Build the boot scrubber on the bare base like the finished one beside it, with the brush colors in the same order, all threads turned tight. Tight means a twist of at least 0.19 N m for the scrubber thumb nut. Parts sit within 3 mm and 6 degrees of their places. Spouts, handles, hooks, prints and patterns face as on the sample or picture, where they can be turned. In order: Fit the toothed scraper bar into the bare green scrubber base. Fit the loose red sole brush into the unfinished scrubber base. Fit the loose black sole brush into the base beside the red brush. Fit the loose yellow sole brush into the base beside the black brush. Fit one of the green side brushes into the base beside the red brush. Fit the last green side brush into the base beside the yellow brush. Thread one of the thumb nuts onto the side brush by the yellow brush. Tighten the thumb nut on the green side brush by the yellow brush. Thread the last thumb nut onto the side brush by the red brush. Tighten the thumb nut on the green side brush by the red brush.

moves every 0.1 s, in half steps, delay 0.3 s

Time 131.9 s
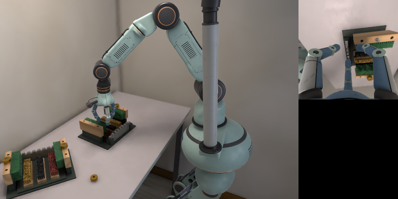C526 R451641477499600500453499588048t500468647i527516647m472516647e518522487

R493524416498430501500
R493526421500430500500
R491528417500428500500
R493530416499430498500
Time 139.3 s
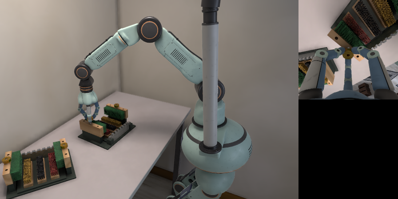C526 R429645489500600500597500474021t500483645i515509645m482510646e502536490

R500508496500546500500
R498504497500588500500
R498504497501606502500t499528482i462483469m537477466
R498504497501612502500t499528482
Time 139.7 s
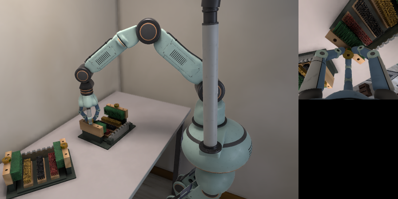C526 R429649489501600500596500472021t500483645i516509646m483511645e501537490

R498504497501612502500t499528482m536476467
R496504498501612502500t499528482i461484469
R496504498501610502500
R496504498499612503500
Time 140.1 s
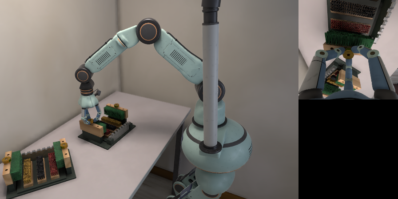C526 R429649489501600500554500416021t500482645i517508646m484511645e501537490

R496504498499612503500
R495504499500612500500
R495504499500610500500
R495504499501612502500
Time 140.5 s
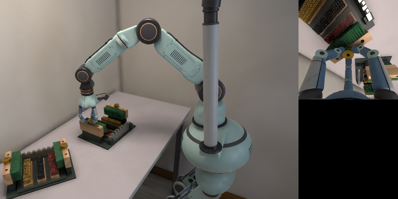C526 R429649488500600500474501403021t500482645i517508646m484511645e501537490

R496504500501612502500
R496504500501612502500i462485470m536477468
R497504502501610502500
R497504502501612502500
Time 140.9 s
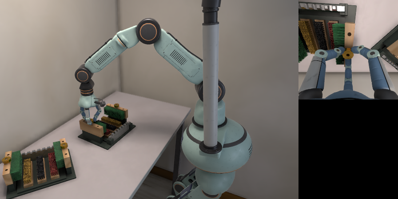C526 R429649488501600500411501454021t500482645i516508645m483510645e501537490

R497504502501612502500
R498504501501612502500
R499504503501610502500
R499504503501612502500
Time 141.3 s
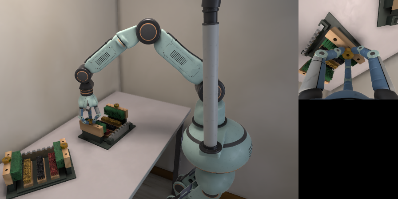C526 R429649488501600500411501545021t500482645i515509645m482509645e501538490

R501504502500610500500
R501504502500612500500t499528482i465482471m539479467
R503504501501612502500
R503502501501610502500
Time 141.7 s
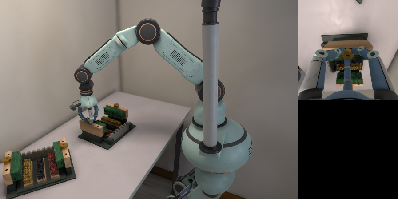C526 R429649488501600500463500593021t500482645i514510645m481509645e501538490

R502502499501612502500
R503504498501614502500
R502502496501610502500
R502502496500602500500t499528483i465481471m539479467
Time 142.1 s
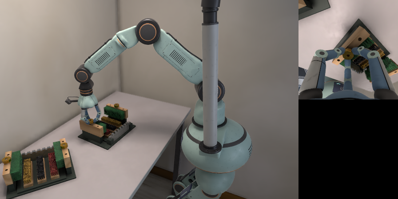C526 R428649488501600500543500590021t500483645i514510645m481509645e501538490

R502504496500564500500
R501504495500526500500
hold
hold
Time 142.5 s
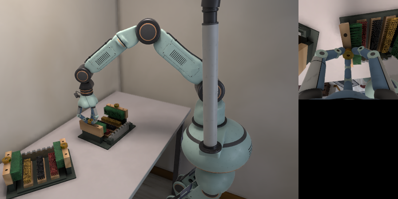C526 R429649489501600500595499531021t500483645i515510645m481510645e501538490

hold
R500504496500498500500t499515493i480490488m523488487
R500504496500494500500t500500499i499500500m501500500
R500504496500488500500t500498500i501501500m499501500
R500504496500476500500t500496500i502501500m497501500
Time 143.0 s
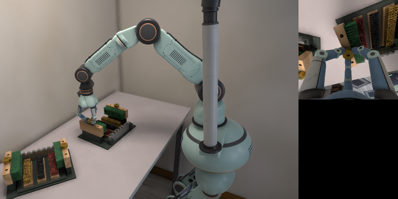C526 R429649489501600500598499520021t500483645i515510645m482510645e501538490

R501504497500442500500t500494501i505503500m495502501
R501502497499408498500t500492501i507503500m494503501
R500500500499394498500t500495501m497502500
R500500500500390500500t500497501i503501501m499501501
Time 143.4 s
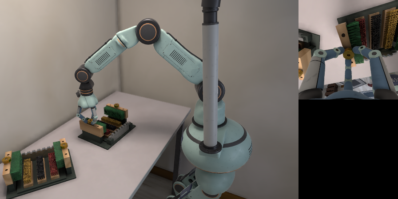C526 R429649488500600500595500530027t500480645i518512646m480511645e501538490

R500500500500388500500
R500500500499390498500
R500500500499392498500
R500500500499390498500
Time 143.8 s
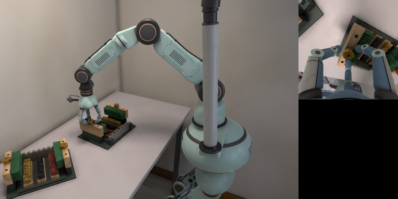C526 R429650488501600500549500587040t500473646i524515646m476514646e501538490

R500500500500392500500
R500500500500392500500
R500500500499390498500
R500500500499388498500
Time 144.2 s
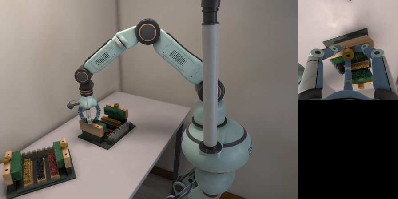C526 R429649488501600500468500595040t500472646i525515647m476514647e501538490

R500500500499390498500
R500500500499388498500
R500500500499392498500
R500500500499390498500
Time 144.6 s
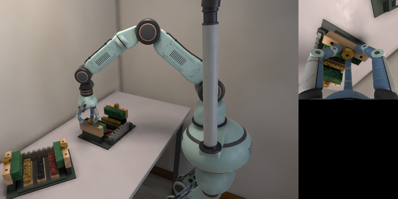C526 R429650488500600500409500541040t500472646i524515647m476514647e501538490

R500500500500390500500
R500500500500392500500
R500500500499390498500
R500500500499390498500
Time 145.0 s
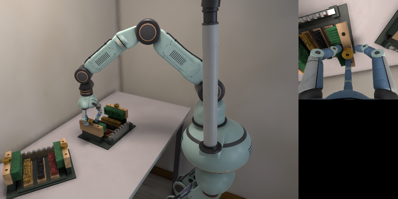C526 R429649488501600500409501459040t500472646i524515647m476514647e501538490

R500500500500388500500
R500500500500392500500
R500500500499392498500
R500500500499390498500
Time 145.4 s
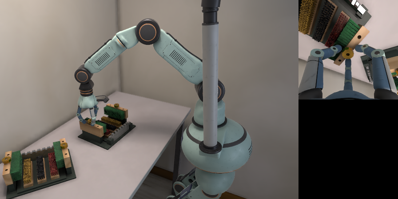C526 R429649488501600500468500405040t500472646i524515647m476514647e501538490

R500500500500390500500
R500500500500392500500
R500500500500390500500
R500500500499398498500
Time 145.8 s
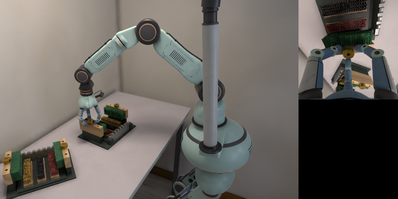C526 R429649488501600500548499412040t500472646i524515647m476514647e501538490

R500500500499438498500
R500500500500478500500
hold
hold
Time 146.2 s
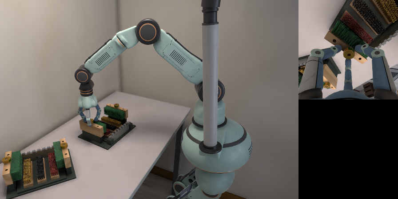C526 R429649488501600500597499474040t500472646i524515647m476514647e501538490

hold
R501496502t500505500i495497500m505497500
R503492501500502500500
R503494501500504500500t500505500i495497499m506497499
R500498500500506500500i498498499m502499499
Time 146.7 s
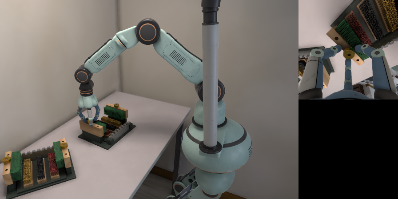C526 R429649488501600500599499484040t500472646i524515647m476514647e501538490

R498500501500510500500t500508497i489493495m511494495
R500500500500518500500t500517492i478487488m522487487
R500500500500554500500t500518491i477487487m524486486
R500500500501590502500t500516492i479488487m522488487
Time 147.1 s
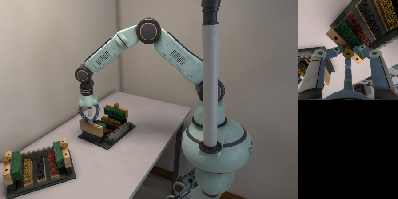C526 R429648488501600500598499481029t500478647i519511646m481511647e501537490

R500498500501608502500t500516492i478488487m522488487
R500498500501610502500t500518491i476487485m524487485
R500498500500612500500t500520489i474486483m525486483
R500498500500608500500
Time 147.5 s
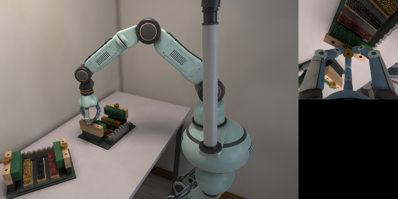C526 R429649488501600500584500445023t500480645i517509645m483509645e501537490

R500498500501608502500t500519490m525486484
R500498500501608502500
R500498500501610502500
R500498500500610500500
